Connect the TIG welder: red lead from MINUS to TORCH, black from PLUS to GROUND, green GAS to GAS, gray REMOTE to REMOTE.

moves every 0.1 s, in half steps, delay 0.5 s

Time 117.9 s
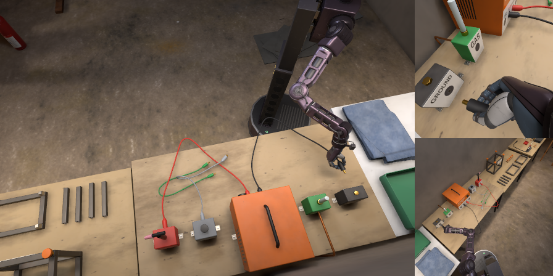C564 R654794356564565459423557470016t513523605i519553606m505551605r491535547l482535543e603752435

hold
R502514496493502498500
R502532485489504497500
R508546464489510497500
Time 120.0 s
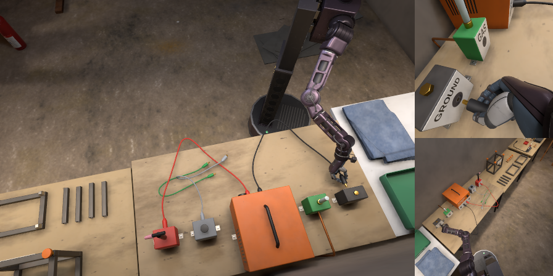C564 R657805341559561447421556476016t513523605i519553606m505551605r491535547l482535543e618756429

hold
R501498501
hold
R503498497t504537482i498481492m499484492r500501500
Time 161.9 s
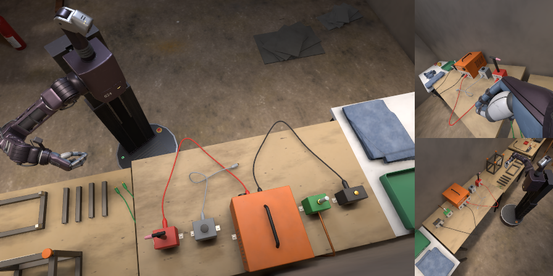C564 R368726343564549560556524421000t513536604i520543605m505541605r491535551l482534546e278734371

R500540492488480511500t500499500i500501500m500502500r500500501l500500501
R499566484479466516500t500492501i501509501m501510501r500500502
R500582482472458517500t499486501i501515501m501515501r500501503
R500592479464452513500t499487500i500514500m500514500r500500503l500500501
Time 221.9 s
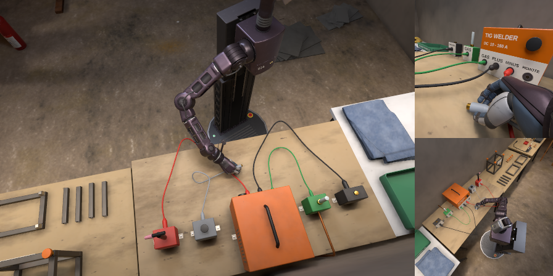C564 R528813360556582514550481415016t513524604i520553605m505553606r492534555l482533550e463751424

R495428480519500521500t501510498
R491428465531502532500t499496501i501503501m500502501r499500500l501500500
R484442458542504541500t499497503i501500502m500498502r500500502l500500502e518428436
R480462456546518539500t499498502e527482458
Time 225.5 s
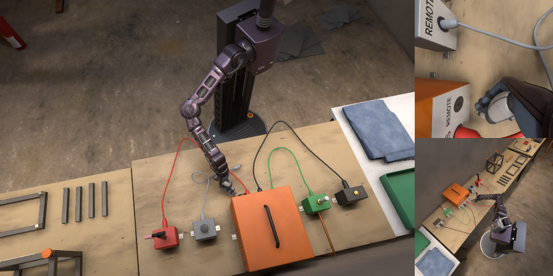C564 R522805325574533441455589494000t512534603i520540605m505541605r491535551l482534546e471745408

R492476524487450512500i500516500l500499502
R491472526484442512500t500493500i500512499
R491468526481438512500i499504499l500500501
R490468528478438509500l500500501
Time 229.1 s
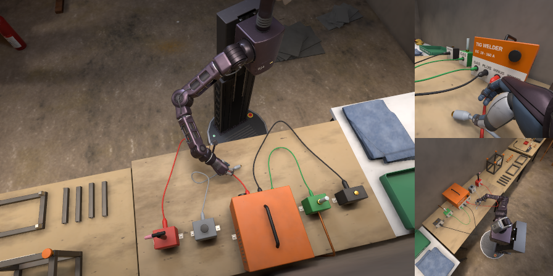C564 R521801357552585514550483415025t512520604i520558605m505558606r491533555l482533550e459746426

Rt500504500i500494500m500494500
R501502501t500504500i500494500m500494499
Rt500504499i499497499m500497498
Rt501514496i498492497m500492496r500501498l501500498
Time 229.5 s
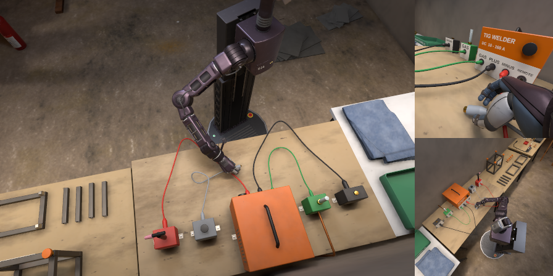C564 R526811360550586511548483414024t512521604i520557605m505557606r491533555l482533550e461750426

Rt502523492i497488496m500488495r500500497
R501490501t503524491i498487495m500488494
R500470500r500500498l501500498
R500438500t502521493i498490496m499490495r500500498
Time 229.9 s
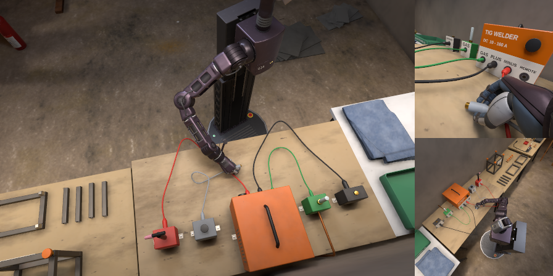C564 R527813360549586511549483414015t513524605i521551606m505551606r491534555l482533550e463752426

R500406500t502517494i498492497m498492496r500500498l500500498
R501380501r500500498l500500498
R507368502t502520493i498490497m499491496r500500498e468400491
R510360502t502523492i498488496m499489495r500500498l500500498e475442514
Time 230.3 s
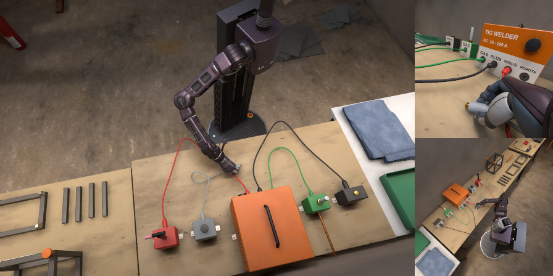C564 R527812360549586511549483414012t513525604i520550605m506549605r491534553l482533548e462750426

R506358500t503524491r500501498e481488533
R499370499505512503500m499488494l500501498e487504530
R496404493518528508500e497502508
R497450484528546510500r500501499e504488486
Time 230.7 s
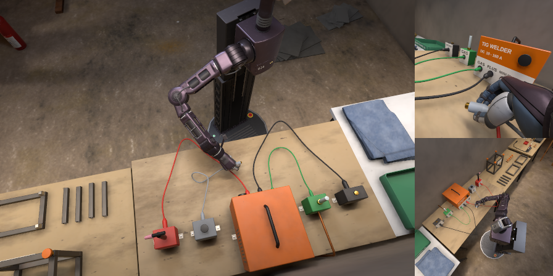C564 R526795360549586511548483414012t512524604i520550605m505549605r492534550l482533546e455731422

R497486479533554510500
R496510477536558508500
R495520480540558502500
R494522478537560496500
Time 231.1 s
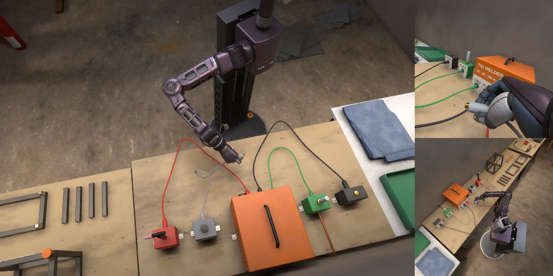C564 R527772360549586511547484413012t512525604i520550606m505549606r492534548l482533544e453729426

R493524480536560492500
R491524481535560488500r500501499l500501499
R493522483535558482500t504522493i498489496m499489495
R493524483532558479500t504517495i498492497m499491496
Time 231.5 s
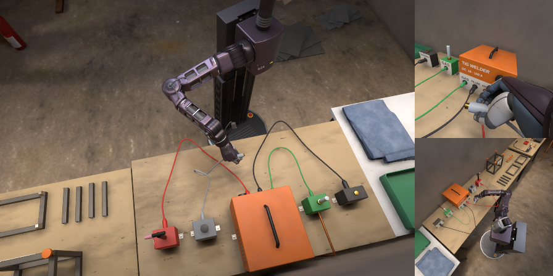C564 R526767357547587513519505402012t512525604i521550606m505549606r492535548l482534543e454726423

R493528483527558476500
R492526485520550480500m500490495
R495516491511532488500i498491497
hold
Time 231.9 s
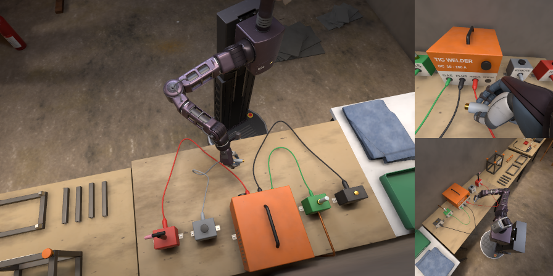C564 R524771353556582514482528406012t511525604i521549606m505549606r492535547l482534543e456721417

Rt505519494
Rm499489495
Rt505522493i498489496m498488494
Rt505524491i497488495m498487493
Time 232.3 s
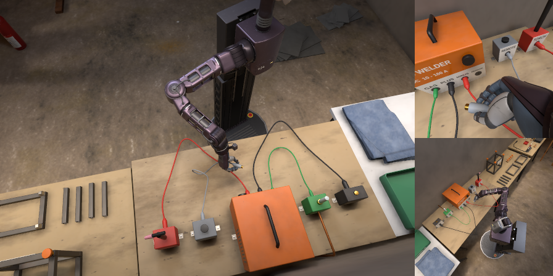C564 R523776349572570504455550426012t512525605i520550606m505550606r492536547l482535542e458719414

hold
Rt503524491i497487495m500487494e500516506
Re500524506
Re500536508
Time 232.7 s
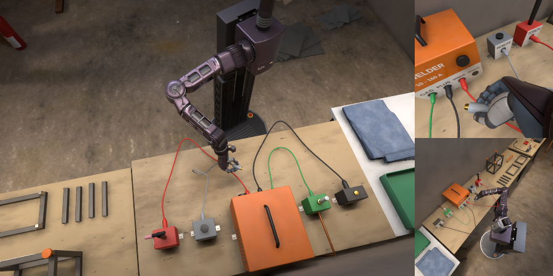C564 R523777348572569502453551428012t512525605i520550606m506550606r492536547l482535542e458719414

Re501542510
R501506499500508500500e502540509
R500514494499518499500
R498528491500532497500
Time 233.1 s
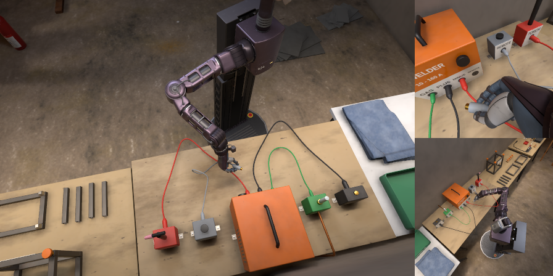C564 R523777348572569502453551428012t512525605i520550606m505550606r492536547l482535542e458721414

R497536487502544496500
R494542484500552494500e514556504
R494544481500554494500e521578508
R495546483499554493500
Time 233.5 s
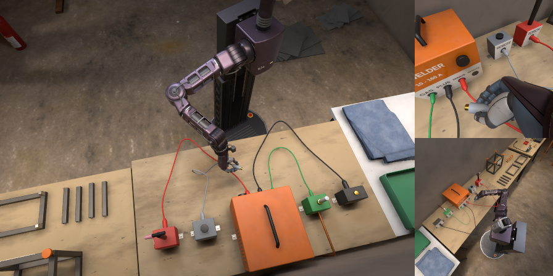C564 R523777348572569501453551428012t511525604i520550606m506550606r492536547l482535542e458726416

R497544481498554494500
R497546481496554496500
R497546479497554497500
R501550465499552496500
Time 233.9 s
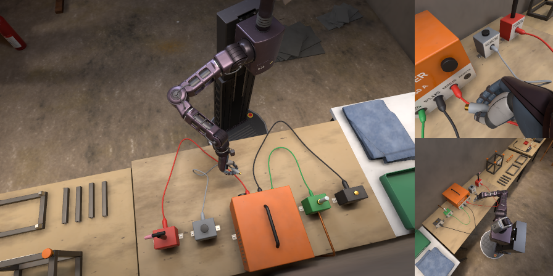C564 R522783345572567484438553442012t511525604i520550606m506550606r492536547l482535542e459732415

R509554444497548497500
R515552436499538499500
R516542440500526500500
R511524458500516500500
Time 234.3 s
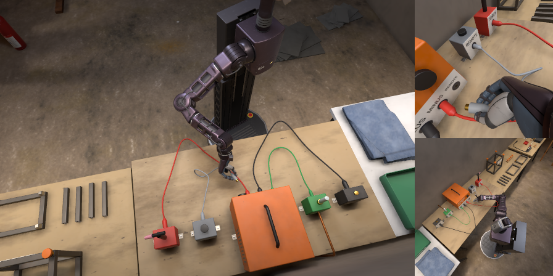C564 R520793340563564456423555469012t511525605i520550606m506550606r492536547l482535542e467751417

R504510480
hold
hold
hold
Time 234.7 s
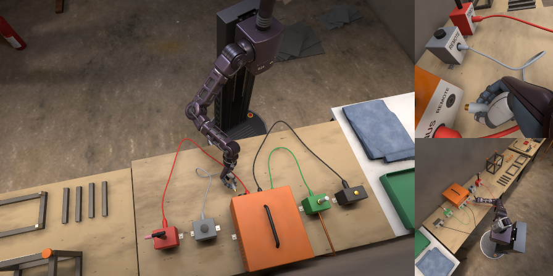C564 R521802329550562439418557491012t511525604i520550606m506550606r492536547l482535542e482762412

R505498493500502500500
R507498483501504501500
R508498479
R504498480
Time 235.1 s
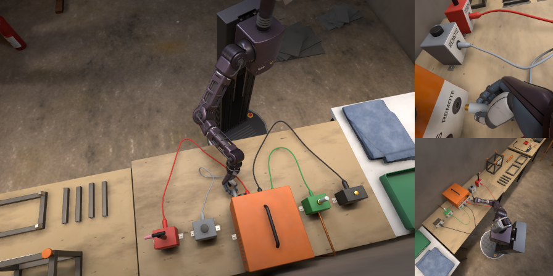C564 R522805325547562437418557495012t511525604i520550606m506550606r492536547l482535542e485763411

R504500483
R504498486
R503498492
R503498497
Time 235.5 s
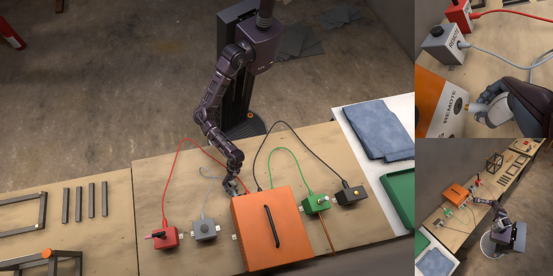C564 R522805323546563437418556496012t511525604i520550606m506550606r492536547l482535542e488763409

hold
hold
R506498495t506535483i496481492m498481489l500500501
R508496491t509544471i495476487m498475484e506492489
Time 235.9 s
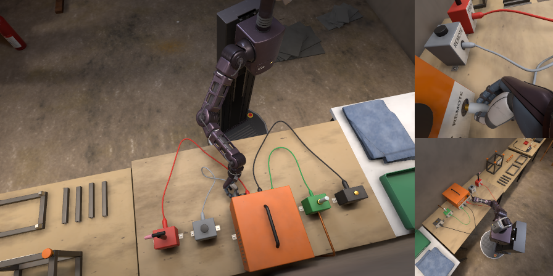C564 R523805320545563437417556497012t511525604i520550606m506550606r492536547l482535542e490763408

R511496488t509545471
R512494487t510544471m497474484
R516496485i493476487m498474483
R517496483
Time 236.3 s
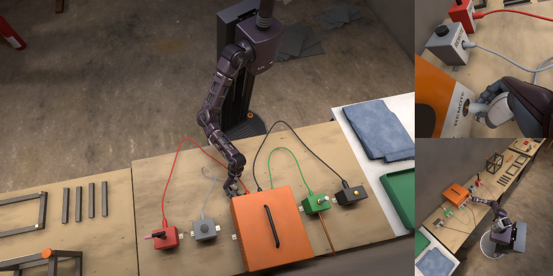C564 R523805320545563437417556497012t510526604i520549606m506550606r492536547l482535542e491763407

R518496481499500499500
R518496481
R514498485
hold
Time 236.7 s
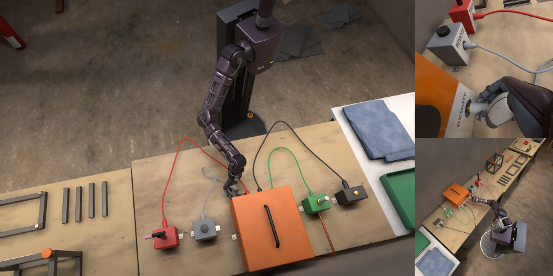C564 R523804319545563437417556498009t508528604i521549605m505551607r492536547l481535543e492762406

R511500485
hold
hold
R510500491
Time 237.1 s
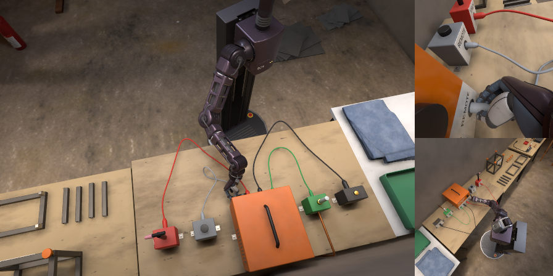C564 R524804318544564437417556499009t508528604i521549606m505551607r492536547l481535543e494762405

R507498496
R504500499500500500500
R503498503t511543472i494476488m498474484
R503498503t509535482i495482492m499480489r500499501l501500501
Rt505513496i498496498m500495496r500498506l501498504
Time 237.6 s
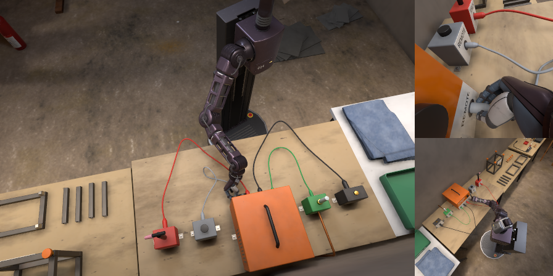C564 R524804317544564437417556499009t508528604i521549605m505550606r492536547l481535543e494762405

Rt504496500i499506499m500505498r500499505l501498506
Rt504494501i495509500m501507499r500499504
Rt504493501i497508500m500506499l500499504
Rm500504499r500500502
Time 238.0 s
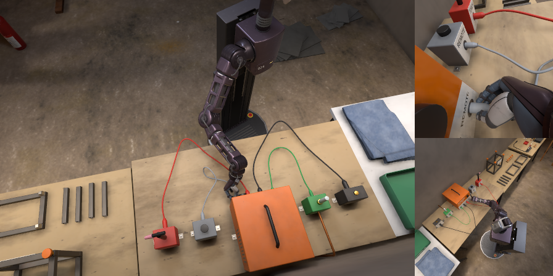C564 R523804318544564437417556499009t508528604i521549606m505550607r492536547l482535543e493762405

Rt500498500i500501500m500501500r500500502l499500503
Rt500498500i500501500m500502500
R498496504r500500502
R495492510i500501500m500501500
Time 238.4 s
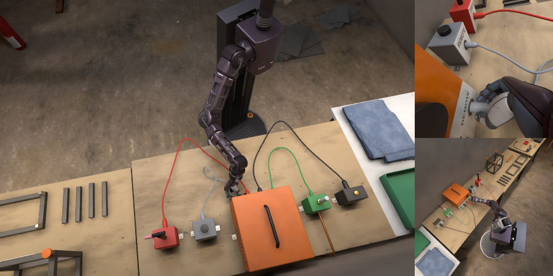C564 R524804318544564437417556499017t511525604i521554605m505555605r492534552l483533548e493762405

R489480518
R484466527
R479444537499498499500l501500499
R477430550499494496500e429468523
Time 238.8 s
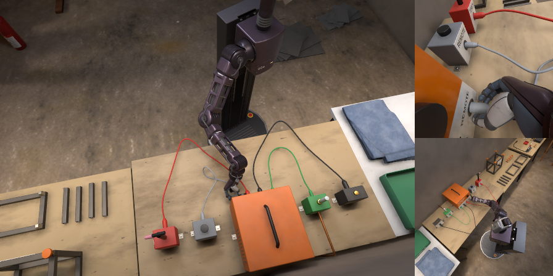C564 R524804318544564437417556499026t513520605i520559605m505559605r492534555l482533551e492762405

R478422568494484487500
R484422584491472481500t500494500i500506500m500505500l500500499
R495418585495464486500t500489500i500510500m500510500
R503414570499464499500e422414527
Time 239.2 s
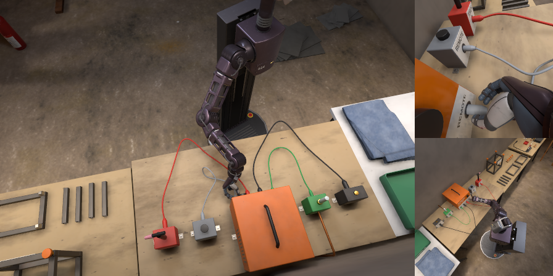C564 R522801320544564437417556499028t513519605i520559605m505560605r492534556l482533552e489762407

R512422543502468511500e447400494
R514436522503476519500t500498500i500502500e467400475
R511462509503486513500e487434477
hold
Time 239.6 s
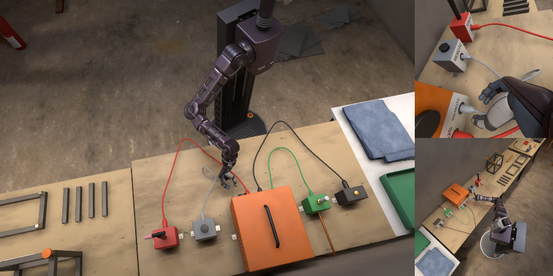C564 R517786334556557440423562487033t513517605i520562605m505562605r492534556l482533550e468752417

R501498501501498501500
hold
hold
hold
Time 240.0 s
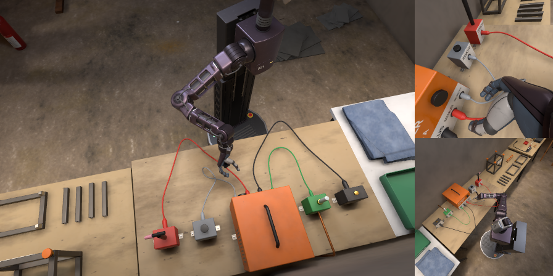C564 R519773342562562452423557473048t513509605i520569605m505570605r492534556l482533550e461735414

hold
hold
hold
R504498502
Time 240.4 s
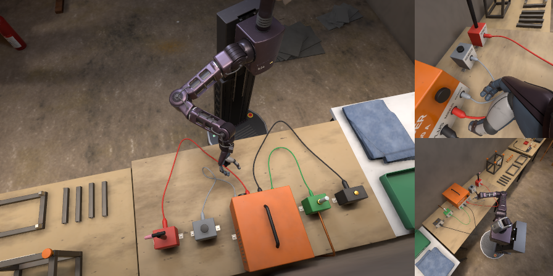C564 R519772342562563453422556473048t513509605i520569605m505570605r492534556l482533550e461734414

hold
hold
hold
hold
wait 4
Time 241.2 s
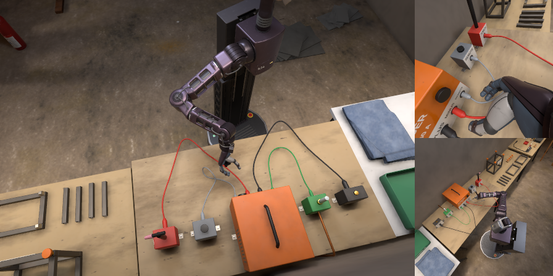C564 R519772342562563453422556473048t513509605i520569605m505570605r492534556l482533550e461734414

hold
hold
hold
hold
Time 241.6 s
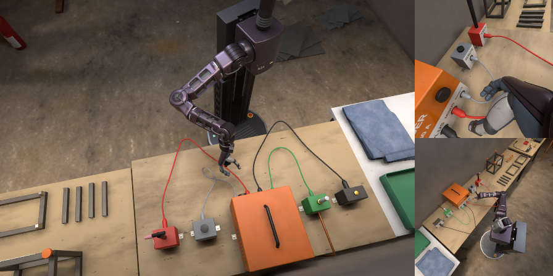C564 R519772342562563453422557473048t513509605i520569605m505570605r492534556l482533550e461734414

hold
hold
hold
hold
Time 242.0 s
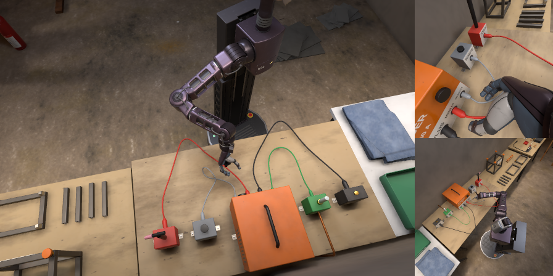C564 R519772342562563453422557473048t513509605i520569605m505570605r492534556l482533550e461734414

done
